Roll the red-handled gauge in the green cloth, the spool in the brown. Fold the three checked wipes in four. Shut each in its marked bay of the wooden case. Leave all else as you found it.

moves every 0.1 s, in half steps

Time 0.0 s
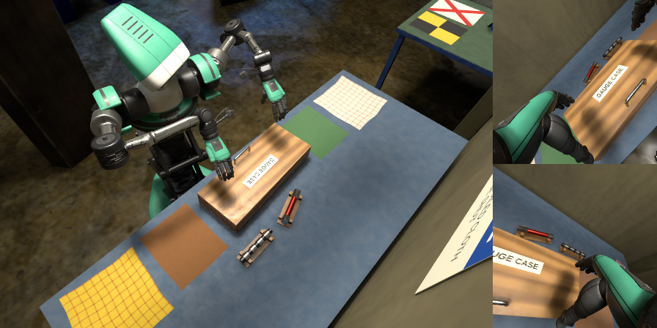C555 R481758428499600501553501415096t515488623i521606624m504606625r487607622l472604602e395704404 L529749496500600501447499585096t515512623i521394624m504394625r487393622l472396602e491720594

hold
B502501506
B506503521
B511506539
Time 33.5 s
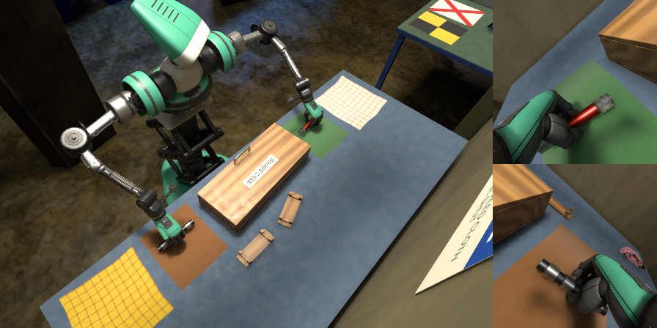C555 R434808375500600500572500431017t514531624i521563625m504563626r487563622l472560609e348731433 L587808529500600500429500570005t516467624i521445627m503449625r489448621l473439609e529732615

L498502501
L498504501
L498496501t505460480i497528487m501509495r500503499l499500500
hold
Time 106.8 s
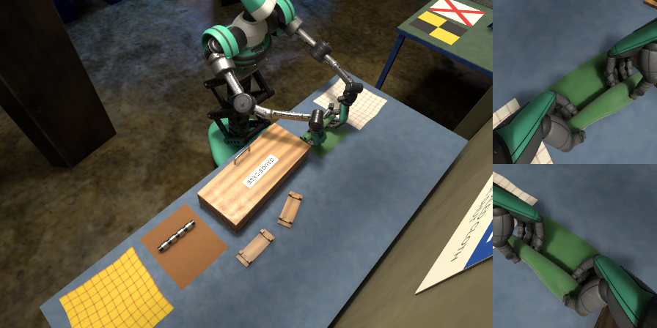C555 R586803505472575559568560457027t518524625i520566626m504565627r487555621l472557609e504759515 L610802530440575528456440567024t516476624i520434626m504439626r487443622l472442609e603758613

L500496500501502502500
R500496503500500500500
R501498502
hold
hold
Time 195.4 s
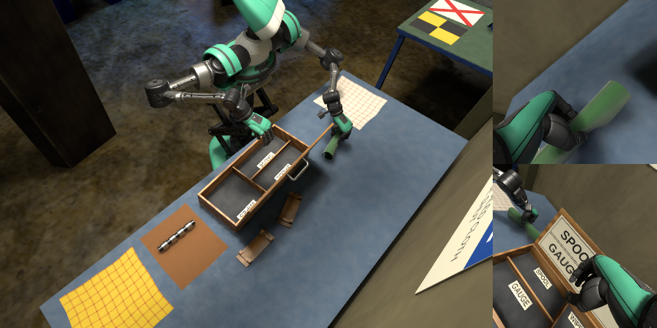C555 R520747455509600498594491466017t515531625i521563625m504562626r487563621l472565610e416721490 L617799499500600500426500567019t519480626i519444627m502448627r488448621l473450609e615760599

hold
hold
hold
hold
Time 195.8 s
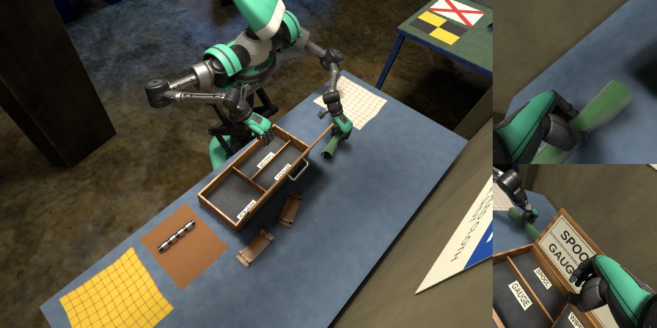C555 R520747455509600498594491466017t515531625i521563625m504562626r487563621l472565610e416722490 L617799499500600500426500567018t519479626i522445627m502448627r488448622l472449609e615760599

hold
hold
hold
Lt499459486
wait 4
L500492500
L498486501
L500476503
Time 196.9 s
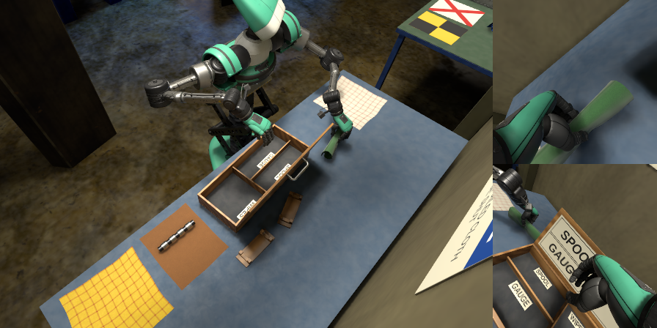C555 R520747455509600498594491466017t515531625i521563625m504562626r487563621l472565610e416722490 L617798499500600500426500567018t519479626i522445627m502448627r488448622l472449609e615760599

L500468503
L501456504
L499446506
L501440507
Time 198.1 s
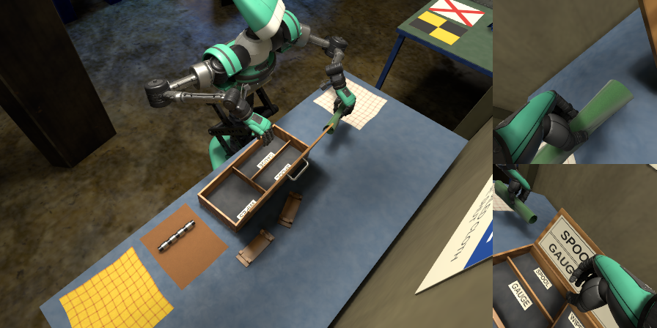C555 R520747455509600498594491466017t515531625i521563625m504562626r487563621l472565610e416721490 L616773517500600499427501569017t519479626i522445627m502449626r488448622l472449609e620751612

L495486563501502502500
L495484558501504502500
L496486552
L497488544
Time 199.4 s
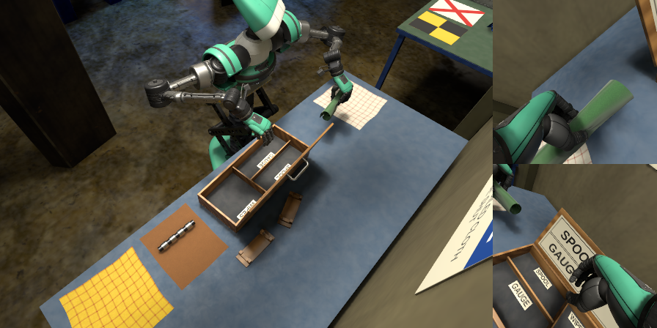C555 R520747455509600498594491466017t515531625i521563625m504562626r487563621l472565610e416722490 L615770533500600500429500571017t519479626i522445627m502449626r488448622l472449609e620747630

B498494500
B497488500
B495482500
B494476500
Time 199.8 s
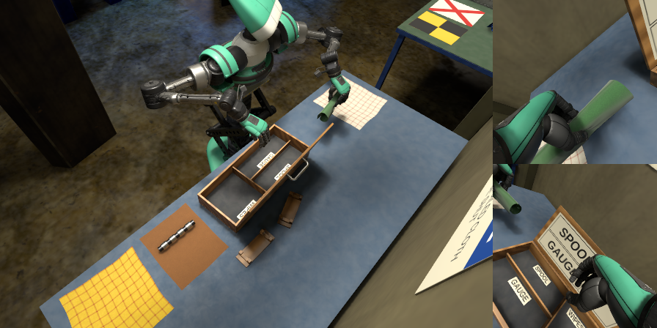C555 R515747452509600498594491466017t515531625i521563625m504562626r487563621l472565610e412722487 L610770531500600500429500571017t519479626i522445627m502449626r488448622l472449609e616747627

B493471500
B492466500
B490461500
B489456500
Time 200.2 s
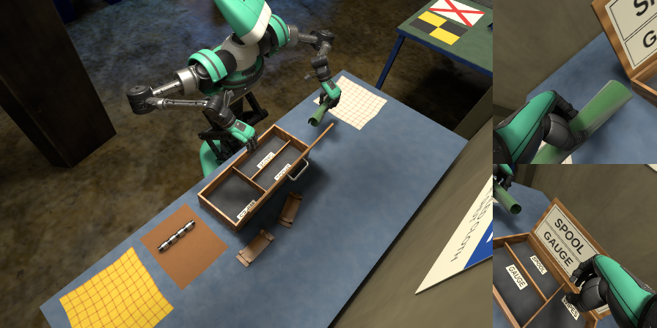C555 R503747444508600498594491466017t515531625i521563625m504562626r487563621l472565610e400722480 L598770523500600500429500571017t519479626i522445627m502449626r488448622l472449609e604747620

B488453500
B487450500
B487448499
B487446499
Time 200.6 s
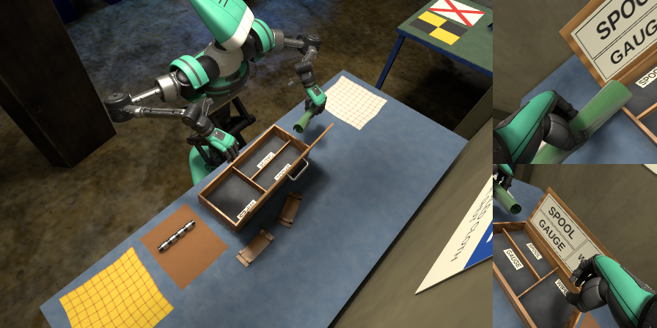C555 R484747433509600498594491466017t515531625i521563625m504562626r487563621l472565610e382722469 L579770511500600500429500571017t519479626i522445627m502449626r488448622l472449609e586747609

B486445500
B486444500
B486444500
B486445500
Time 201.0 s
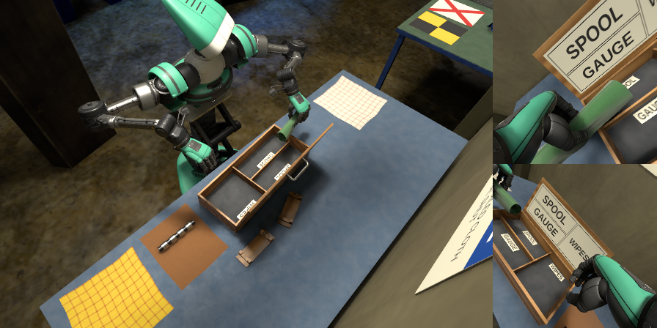C555 R463747420509600498594491466017t515531625i521563625m504562626r487563621l472565610e362722457 L558770499500600500429500571017t519478626i522445627m502449626r488448622l472449609e566747597

B486446500
B487449499
B488452500
B489455500
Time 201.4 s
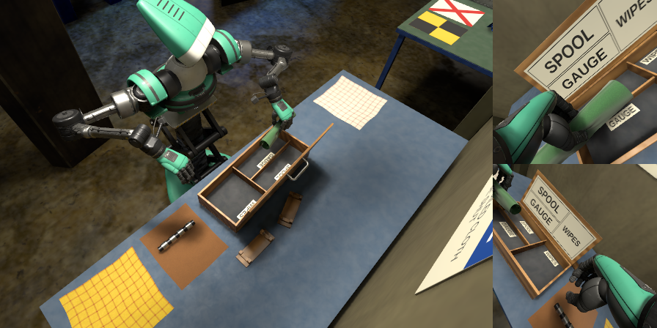C555 R445747409509600498594491466017t515531625i521563625m504562626r487563621l472565610e343722446 L540770488500600500429500571017t519478626i522445627m502449626r488448622l472449609e547747586

B490458500
B491463500
B492468500
Lm502509495 B493474500
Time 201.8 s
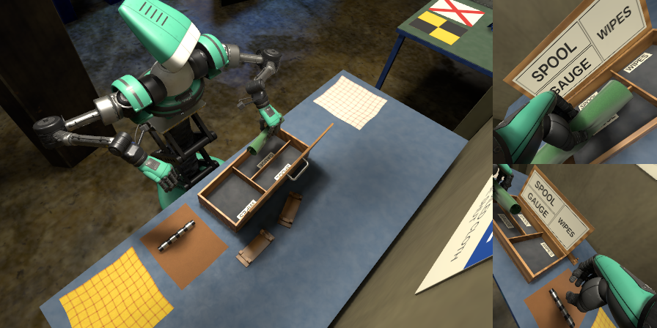C555 R432747401509600498594491466017t515531625i521563625m504562626r487563621l472565610e329722437 L527770480500600500429500571017t519478626i522445627m502449626r488448622l472449609e533747577

B495479500
B496485500
B498491500
hold
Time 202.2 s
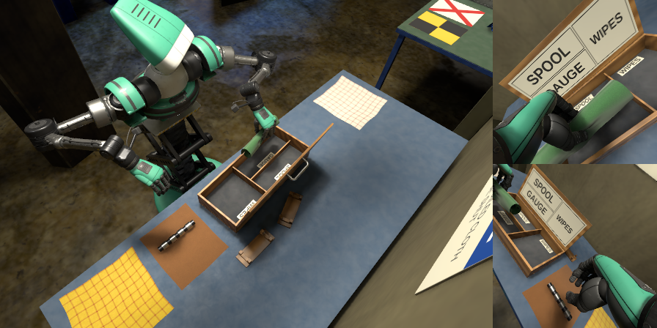C555 R427747398509600498594491466017t515531625i521563625m504562626r487563621l472565610e323722434 L522770477500600500429500571016t519478626i522445627m503449626r488448622l472449610e528747574

hold
hold
hold
hold
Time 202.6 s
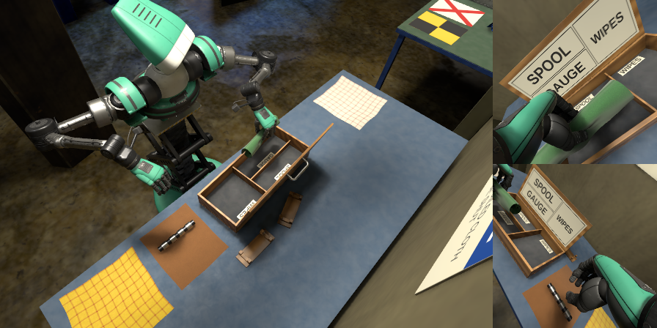C555 R427747399509600498594491466017t515531625i521563625m504562626r487563621l472565610e323722434 L523770477500600500429500571016t519478626i522445627m503449626r488448622l472449610e528747574

hold
hold
hold
hold
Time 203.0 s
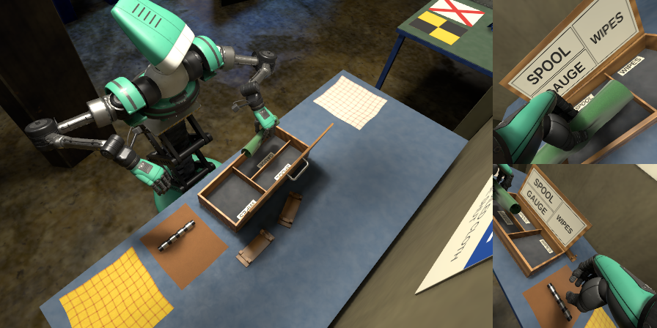C555 R427747399509600498594491466017t515531625i521563625m504562626r487563621l472565610e323722434 L523770477500600500429500571016t519478626i522445627m503449626r488448622l472449610e528747574

hold
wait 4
L500498500
L500500500
L502506499500502500500
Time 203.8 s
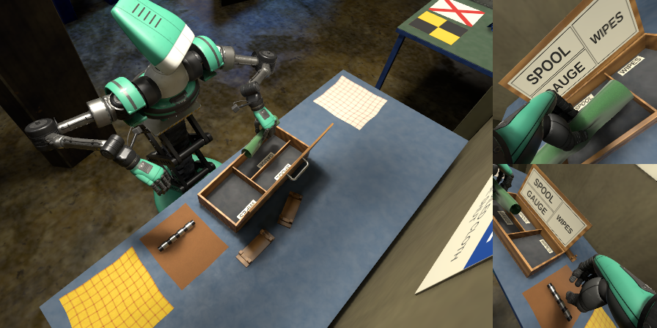C555 R427747399509600498594491466017t515531625i521563625m504562626r487563621l472565610e323722434 L523771477500600500430500571016t519478626i522445627m503449626r488448622l472449610e528747574

L504510499499504498500
L507514497499504498500
L507518497499504498500
L509522495499506498500
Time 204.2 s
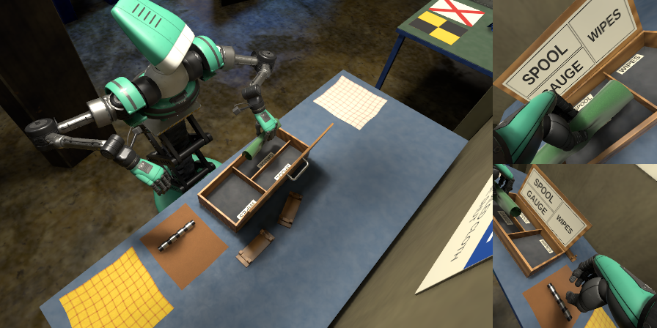C555 R427747399509600498594491466017t515531625i521563625m504562626r487563621l472565610e323722434 L524775476501600499432501573016t519478626i522445627m503449626r488448622l472449610e527748575

L512524496499506498500
L512524496499506498500
L509524495497506500500
L507526497497506500500
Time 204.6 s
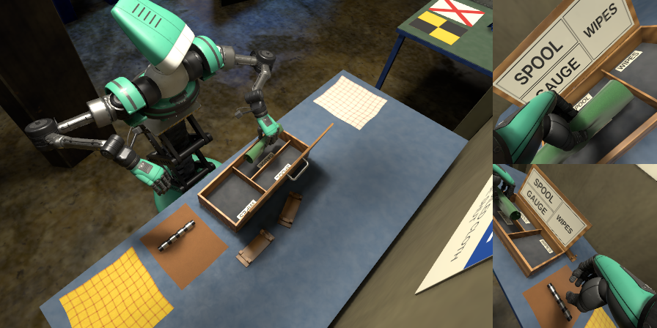C555 R427747399509600498594491466017t515531625i521563625m504562626r487563621l472565610e323722434 L527780475502600498435503576016t519478626i522445627m503449626r488448622l472449610e526749577

L506526498499506498500
L504526499
L504526499
L503526497
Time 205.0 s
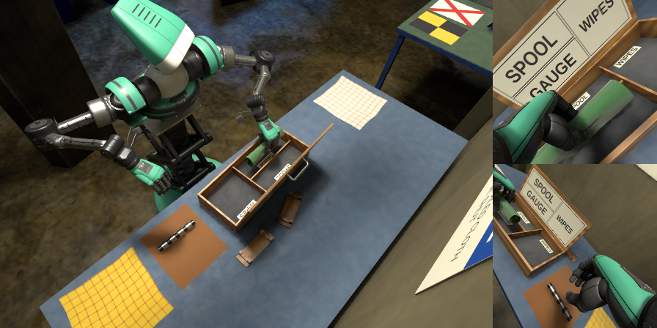C555 R427747399509600498594491466017t515531625i521563625m504562626r487563621l472565610e323722434 L528787475502600498437503578016t519478626i522445627m503449626r488448622l472449610e525751579

L502528499500502500500
L500526500
L498528501
L498526501
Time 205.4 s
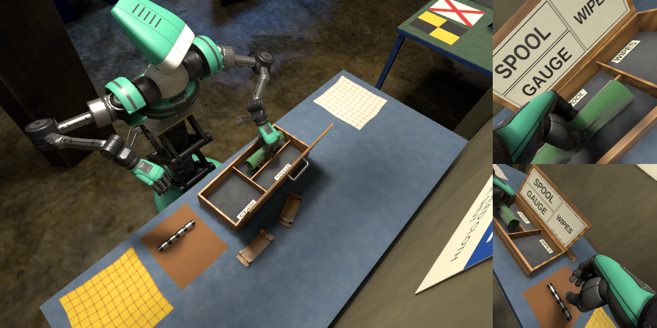C555 R427747399509600498594491466017t515531625i521563625m504562626r487563621l472565610e323722434 L528793475502600498438503578016t519478626i522445627m503449626r488448622l472449610e524752579

L498526501
L497526503503500503500
L495526504507500505500
L494524505509500508500
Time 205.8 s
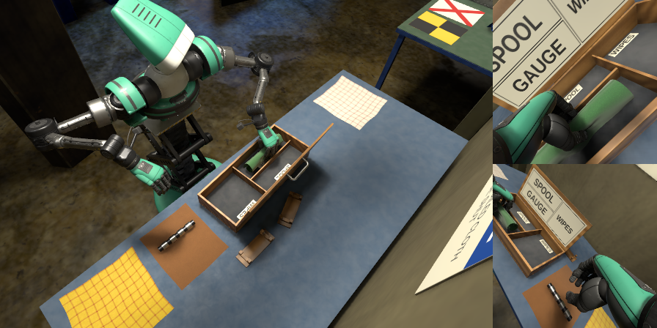C555 R427747399509600498594491466017t515531625i521563625m504562626r487563621l472565610e323722434 L527799475500600501438500578016t519478626i522445627m503449626r488448622l472449610e524754579

L493520503510500510500
L493516503510500510500
L495512504509500505500
L495506504505500503500
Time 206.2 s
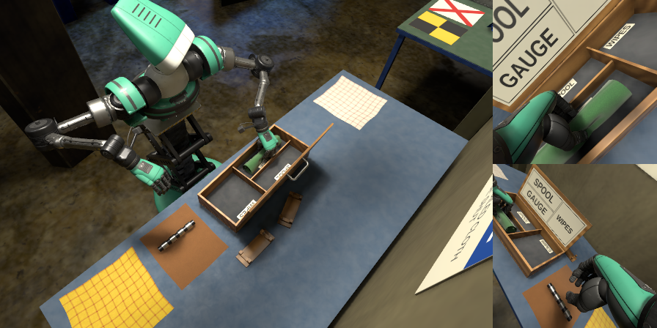C555 R427747399509600498594491466017t515531625i521563625m504562626r487563621l472565610e323722434 L526803476495600507438491578016t519478626i522445627m503449626r488448622l472449610e524756577

L497502503503500503500
hold
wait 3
L500498500
L498500501502498499500
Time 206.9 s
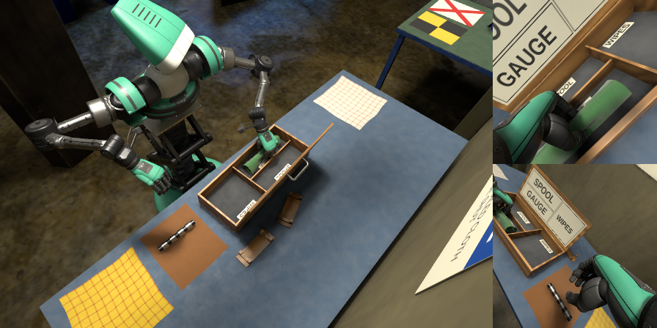C555 R427747399509600498594491466017t515531625i521563625m504562626r487563621l472565610e323722434 L526803476494599508438490578016t519478626i522445627m503449626r488448622l472449610e524756577

L497504503
L497504503500498500500
L498504501
L498502501500498500500
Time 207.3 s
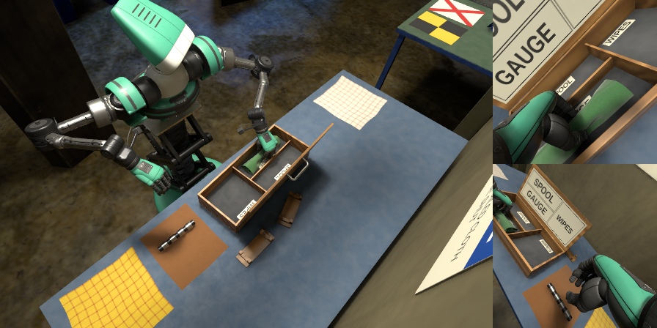C555 R427747399509600498594491466017t515531625i521563625m504562626r487563621l472565610e323722434 L525805477494599508437490577016t519478626i522445627m503449626r488448622l472449610e523757577

hold
hold
hold
L498498501t499462488i497522491m502508496r500502499
Lt498473493i499511496m501499498r499495500l499494501
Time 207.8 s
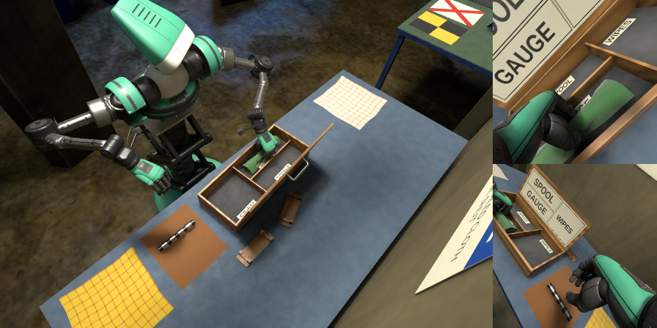C555 R427747399509600498594491466017t515531625i521563625m504562626r487563621l472565610e323722434 L525805477494599508436490576016t520478626i522445627m504449626r488448622l472449610e523757577

Lt496491498i500493499m500488500r500489500l499483501
Lt496502499i499483499m499476501r500484500l500480500
Lt497504499i498482499m500480499r500482499l501485499
L504500499500498500500t498507499i498484497m500481499l501492499
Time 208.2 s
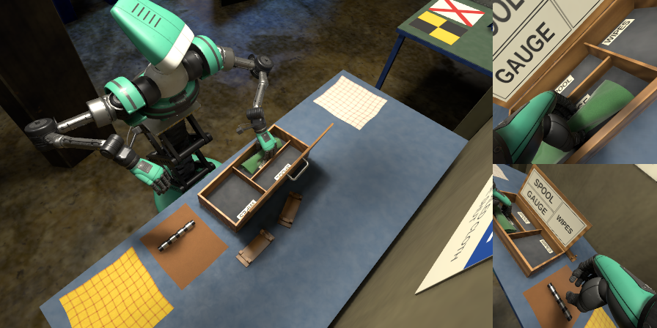C555 R427746399509600498594491466017t515531625i521563625m504562626r487563621l472565610e323722434 L524805478494600508436490576029t516478625i522431626m504437625r488433621l472430610e523757577

L507500497t498504499i499494499m500484499r500493500l501494499
Lt499501500i500500499m500483500r500494501
Li500503501m500482501r500494501l500498500
Lm500481502
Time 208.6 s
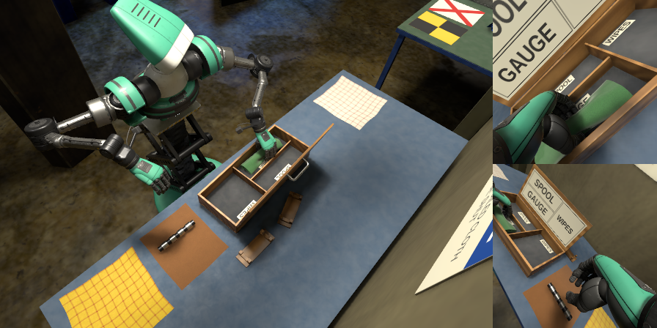C555 R427747399509600498594491466017t515531625i521563625m504562626r487563621l472565610e323722434 L524805478494600507435491576035t514479624i521426625m504433622r488426621l473424609e523757578

L509502495503500503500t501501500m500481502
Lm500481502
L508502494m499480502r499498500
L508502494501500502500m499479503
Lt501504501
